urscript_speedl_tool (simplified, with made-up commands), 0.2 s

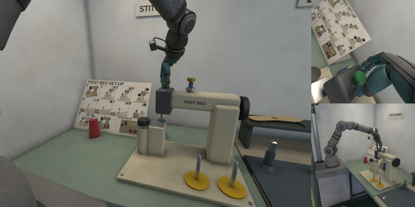R 40 71 540, 0 100 0, -13 0 99, 37, tips 13 14 104, 20 64 105, 6 64 105. Base. Camera 367, 1 27 96, 100 -2 0

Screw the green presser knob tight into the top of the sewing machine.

speedl(in_tool([0.000, 0.000, 0.000, 0.00, 0.00, 0.00]), a=5)
rq_move(163)
set_thumb([0.000, 0.010, 0.000])
set_index([0.000, -0.013, 0.000])
set_middle([0.000, -0.014, 0.000])
set_base([0.000, 0.000, 0.00])
